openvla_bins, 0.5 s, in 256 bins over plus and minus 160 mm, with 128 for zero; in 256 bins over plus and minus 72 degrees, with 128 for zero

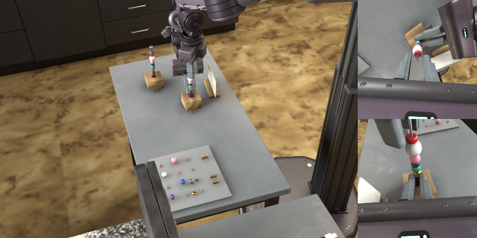R 43 -99 1608, 12 94 -31, -99 11 -4, 9. L 48 -158 1538, 5 74 67, 40 -63 67, 23. Base. Camera 1067, -5 -74 -67

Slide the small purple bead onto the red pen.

128 128 128 128 128 128 0 128 181 76 128 130 130 60 128 128 128
